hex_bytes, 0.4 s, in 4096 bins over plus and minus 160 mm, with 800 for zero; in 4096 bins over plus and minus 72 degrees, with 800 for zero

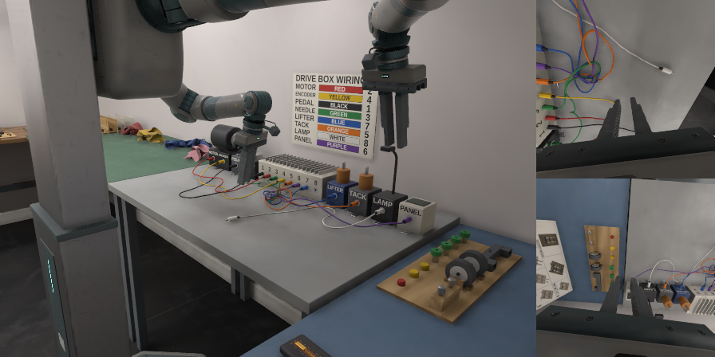R 287 164 867, 18 97 14, -60 0 80, 22. L -78 365 1237, -18 98 11, -50 1 -87, 23. Base. Camera 460, 0 28 96, 100 0 0

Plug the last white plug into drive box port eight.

800800800800800800D48889BEC84571C801402D2C800800800
